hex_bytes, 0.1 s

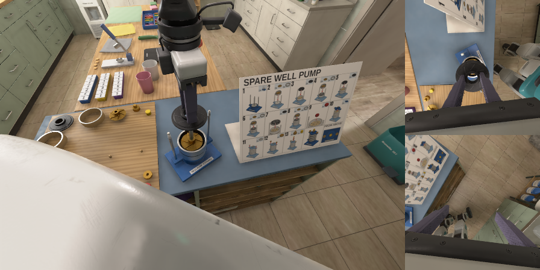R 480 156 40, 0 100 0, 62 0 -78, 128. L -34 291 283, 0 100 0, 32 0 -95, 40. Base. Head 23 54. Camera 1358, 0 81 58, 100 0 0

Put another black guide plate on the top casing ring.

80080080080080080000080280184E800800800C3B800800800800800
